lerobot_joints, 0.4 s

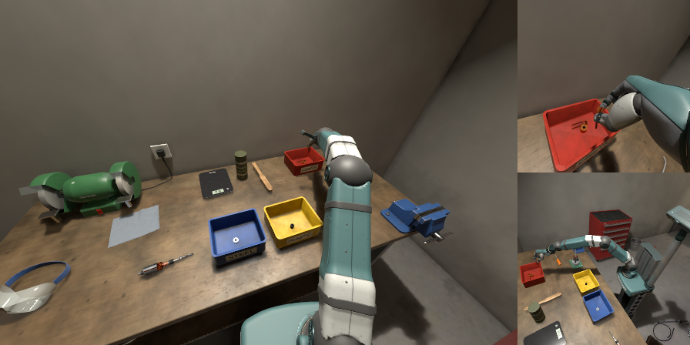R joints 17 45 63 16 32, 832 -202 1104, 45 19 -87, 72 -66 22, 2, tips 15 38 123, 15 65 125, 7 45 63. Torso joints 635. Base. Camera 25 164 1597, 77 -8 -64, -10 -99 0
{"j1.pos": 16.9, "j2.pos": 45.3, "j3.pos": 63.1, "j4.pos": 15.9, "j5.pos": 31.7, "grip.pos": 2, "thumb_x.pos": 15.2, "thumb_y.pos": 37.6, "thumb_z.pos": 122.8, "index_x.pos": 15.1, "index_y.pos": 64.6, "index_z.pos": 125.3, "middle_x.pos": 6.6, "middle_y.pos": 44.6, "middle_z.pos": 62.7, "t1.pos": 634.9, "forward.pos": 0.0, "left.pos": 0.0, "turn_left.pos": 0.0}

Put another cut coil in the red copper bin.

{"j1.pos": 14.7, "j2.pos": 63.5, "j3.pos": 34.8, "j4.pos": 24.5, "j5.pos": 30.2, "grip.pos": 0, "thumb_x.pos": 22.0, "thumb_y.pos": 79.6, "thumb_z.pos": 96.3, "index_x.pos": 27.0, "index_y.pos": 13.6, "index_z.pos": 90.3, "middle_x.pos": 6.5, "middle_y.pos": 44.2, "middle_z.pos": 63.0, "t1.pos": 635.0, "forward.pos": 0.0, "left.pos": 0.0, "turn_left.pos": 0.0}
